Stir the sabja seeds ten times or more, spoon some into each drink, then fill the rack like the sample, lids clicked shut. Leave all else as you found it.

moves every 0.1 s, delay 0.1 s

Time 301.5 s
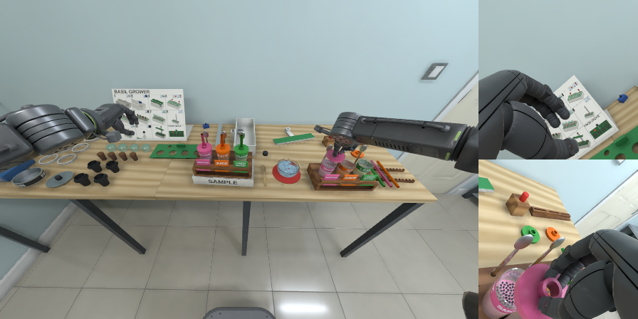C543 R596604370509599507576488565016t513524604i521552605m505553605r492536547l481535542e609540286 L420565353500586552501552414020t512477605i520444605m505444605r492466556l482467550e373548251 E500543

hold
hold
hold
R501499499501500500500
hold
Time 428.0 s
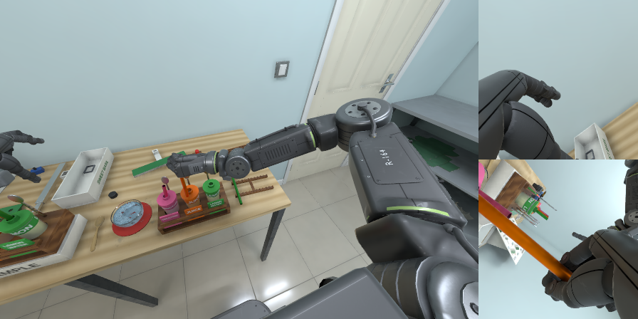C543 R451583338424508564435497424000t514541603i520545606m505538603r492536547l482535543e567548327 L383564317482585549530552420081t513508604i520413605m505413606r491466555l482467550e374557207 E480543

R500497494505500503500t500507497i498493497m499498499
R500498495504500503500t500508497i498492497
R500498496504500502500t500511495i498491496m500497498
R500498497t501514493i497489496m500495497
Rt501514493
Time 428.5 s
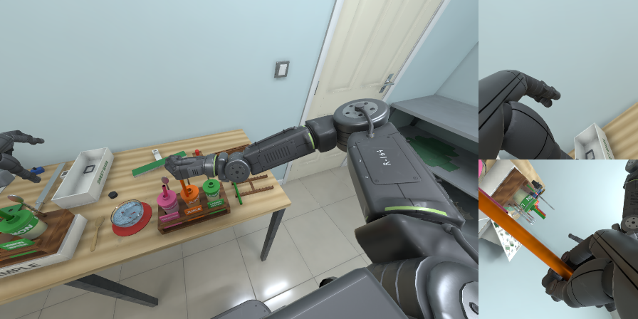C543 R450582336424501565435500424000t514541603i520545606m505538603r492536548l482535544e566548327 L383564317482585549530552420081t513508604i520413605m505413606r491466555l482467550e374557207 E480543

Rt500510496i498492497m499497499r499501499l500500499
Rt498501499i499495498m499501500r499501498l500501498
Rt498498500i500497499m499503501r500500501l501500500
Rr500499503l501499503
Rt498500499m500502501r500499504
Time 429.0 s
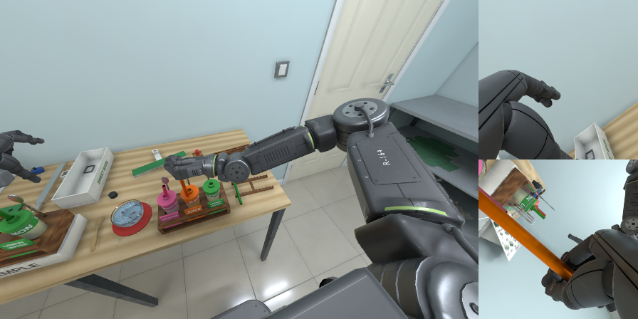C543 R450582336424500565435500424000t514540603i521545606m505539603r491536547l482535543e566548327 L383564317482585549530552420081t513508604i520413605m505413606r491466555l482467550e374557207 E480543

Rl500499502
Rr500499501
Rt499500500
hold
hold
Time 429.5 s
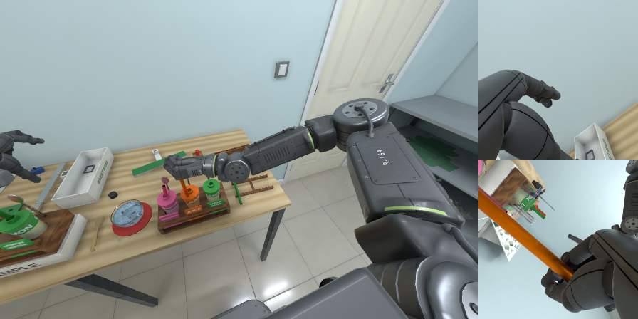C543 R450582336424500565435500424000t514540602i521545606m504539603r492535551l482534546e566548327 L383564317482585549530552420081t513508604i520413605m505413606r491466555l482467550e374557207 E480543

Rm499502501
hold
hold
hold
hold
